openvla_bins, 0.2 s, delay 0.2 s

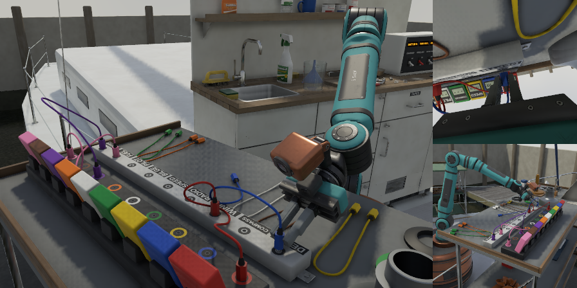R 115 157 616, -64 66 -39, 69 27 -67, 16. Camera 436, 0 -93 -37

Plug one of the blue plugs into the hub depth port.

127 133 130 127 128 129 1
